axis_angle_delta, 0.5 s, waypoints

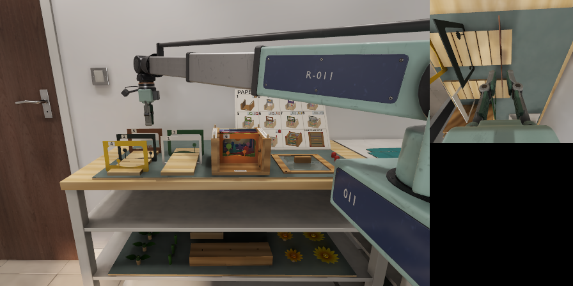R 637 -707 950, 0 0 -100, -3 -100 0, 21. Base. Camera 371 268 1108, -1 -97 -25, -100 1 -1

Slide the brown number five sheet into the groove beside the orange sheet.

position: 0.1 0.0 -2.6
base: 0.0 0.0 0.0
